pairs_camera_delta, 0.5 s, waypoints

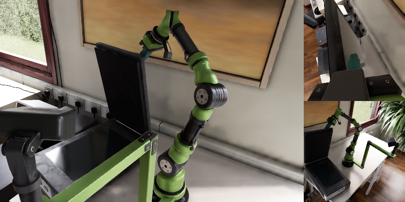R -42 -180 943, -51 47 72, 69 -29 67, 0. Camera 790, 7 -89 -45

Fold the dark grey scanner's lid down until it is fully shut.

position x=-11 y=+8 z=-12 rotation rx=-0.1 ry=+0.0 rz=+0.0 grip=+1
